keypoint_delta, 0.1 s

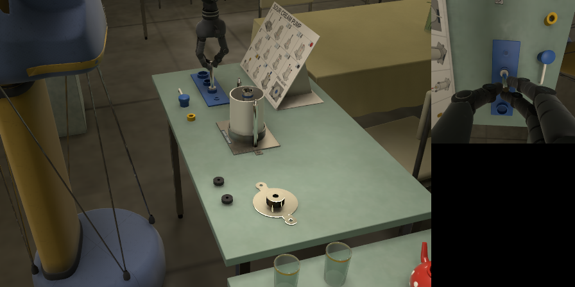R -36 750 1698, 0 100 1, -96 0 -27, 0, tips 0 -11 176, 15 15 178, -15 4 176. Base. Camera 876, -2 55 84, 100 3 0

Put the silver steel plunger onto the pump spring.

R501493499t500507497i500489496m500500500 B500500500
